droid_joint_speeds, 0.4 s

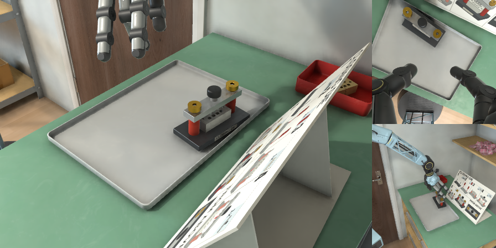R joints -23 24 -35 113 24 34 61, 704 -65 234, 25 -3 -97, 4 -100 4, 61, tips 0 -43 176, 30 124 157, 0 41 178, -30 125 157. Torso joints 517. Camera 968 -665 538, -24 74 -63, 95 31 0

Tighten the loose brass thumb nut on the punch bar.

done
